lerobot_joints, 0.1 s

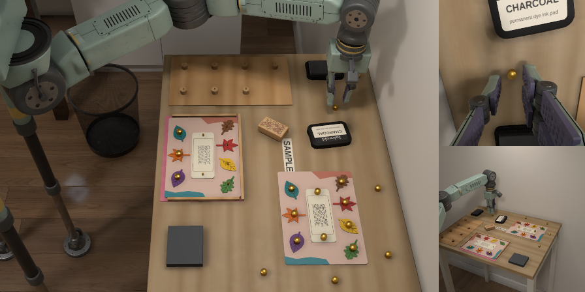R joints -35 99 88 55 83 97 73, 883 84 46, 0 -1 -100, -100 5 0, 24. Torso joints 568. Base. Camera 602 -820 1016, 0 61 -79, 100 0 0
{"j1.pos": -35.1, "j2.pos": 99.3, "j3.pos": 87.5, "j4.pos": 54.6, "j5.pos": 83.4, "j6.pos": 97.5, "j7.pos": 72.7, "grip.pos": 20, "t1.pos": 567.8, "forward.pos": 0.0, "left.pos": 0.0, "turn_left.pos": 0.0}

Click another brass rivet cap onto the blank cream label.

{"j1.pos": -35.3, "j2.pos": 99.3, "j3.pos": 87.5, "j4.pos": 55.1, "j5.pos": 83.5, "j6.pos": 97.2, "j7.pos": 72.5, "grip.pos": 20, "t1.pos": 567.8, "forward.pos": -0.1, "left.pos": 0.0, "turn_left.pos": 0.0}
